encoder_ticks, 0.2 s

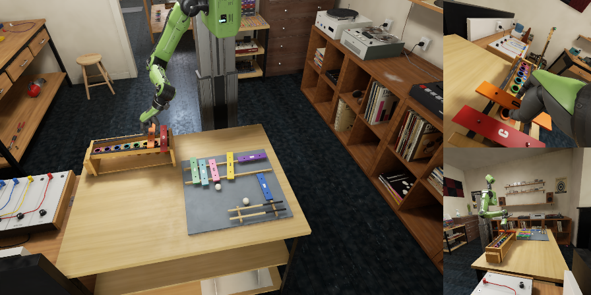R joints -2 38 98 -95 103, 405 -481 166, 15 -2 -99, -15 -99 0, 15, tips 16 26 124, 15 67 125, 7 45 63, -11 44 55. Torso joints 883. Base. Camera 1470 -428 981, -71 20 -68, 30 95 -3
2026,2479,3166,969,3223,15,16,26,124,15,67,125,7,45,63,-11,44,55,883,0,0,2048

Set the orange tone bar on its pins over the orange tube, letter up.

2012,2473,3174,993,3218,1,17,46,118,18,47,119,7,45,63,-11,44,55,883,0,0,2048
